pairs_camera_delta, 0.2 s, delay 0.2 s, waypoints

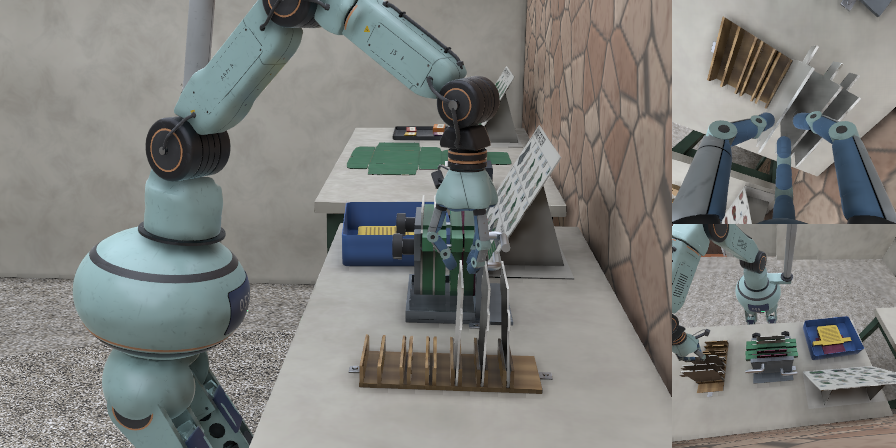R 204 58 1428, 2 97 26, 99 1 -12, 26, tips 0 -21 147, 18 11 147, -18 10 146. Base. Camera 1429, -1 -96 -26

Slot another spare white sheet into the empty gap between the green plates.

position x=+0 y=+22 z=+6 grip=-9 thumb thumb_x=+0 thumb_y=+6 thumb_z=-1 index index_x=-4 index_y=-2 index_z=+0 middle middle_x=+4 middle_y=-2 middle_z=+0 | base forward=+0 left=+0 turn_left=+0.0
